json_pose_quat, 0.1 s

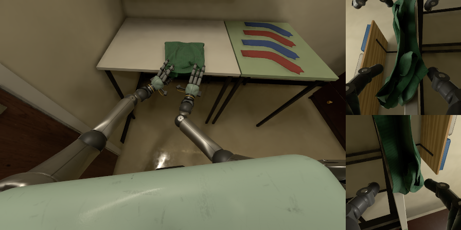R 697 -222 745, 88 -42 23, -24 4 97, 68, tips 0 -46 145, 23 102 130, 0 40 147, -23 99 132. L 725 -69 748, 52 -84 16, 23 -4 -97, 67, tips 0 46 145, 23 -103 129, 0 -38 147, -23 -102 129. Base. Head -6 59. Camera 122 -7 1259, 51 -6 -86, -11 -99 0
{"right": {"position": [0.697, -0.222, 0.745], "rotation": [0.652, 0.535, 0.312, 0.438], "gripper": 0.068, "thumb": [0.000, -0.046, 0.145], "index": [0.023, 0.102, 0.130], "middle": [0.000, 0.040, 0.147], "ring": [-0.023, 0.099, 0.132]}, "left": {"position": [0.725, -0.069, 0.748], "rotation": [0.273, -0.121, 0.637, -0.710], "gripper": 0.067, "thumb": [0.000, 0.046, 0.145], "index": [0.023, -0.103, 0.129], "middle": [0.000, -0.038, 0.147], "ring": [-0.023, -0.102, 0.129]}, "base": [0.000, 0.000, 0.000], "head": [-0.110, 1.026]}

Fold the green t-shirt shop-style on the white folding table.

{"right": {"position": [0.697, -0.221, 0.748], "gripper": 0.061, "thumb": [0.000, -0.042, 0.145], "index": [0.023, 0.103, 0.129], "middle": [0.000, 0.035, 0.147], "ring": [-0.023, 0.103, 0.129]}, "left": {"position": [0.726, -0.069, 0.751], "gripper": 0.059, "thumb": [0.000, 0.042, 0.145], "index": [0.023, -0.103, 0.130], "middle": [0.000, -0.033, 0.147]}}
